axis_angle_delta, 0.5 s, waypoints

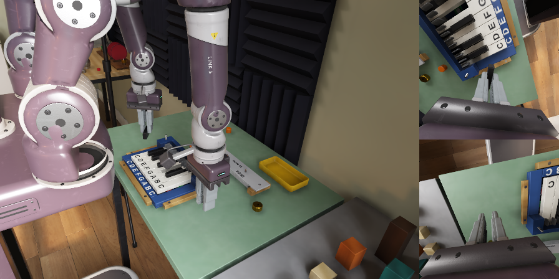R 304 -241 79, 0 0 -100, -1 100 0, 16. L 312 121 93, 0 2 -100, -81 58 1, 11. Base. Camera 16 -668 541, 48 71 -50, 84 -54 5

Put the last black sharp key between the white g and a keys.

right position: 0.0 0.0 0.0
left position: 0.8 -13.2 -0.5; rotation: -0.02 0.02 -1.00 47.7; gripper: 0.7
base: 0.0 0.0 0.0
